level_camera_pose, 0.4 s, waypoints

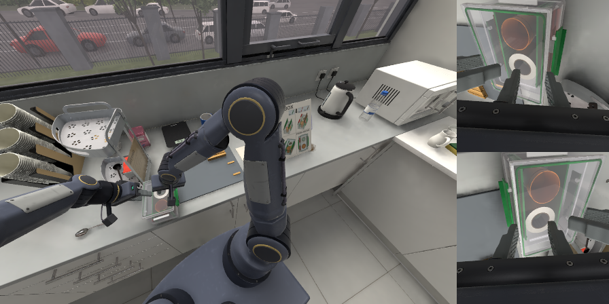R -255 579 300, -39 91 13, -87 -32 -38, 43. L -338 579 272, 30 89 35, -90 38 -20, 37. Base. Head -35 49. Camera 697, 0 75 66, 100 0 0
R436645325461591513413468462043 L415645318530589535410538480037 B500500500 E500500

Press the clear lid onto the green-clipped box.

R435647325460591513414467462042 L416647319532588535410540482035
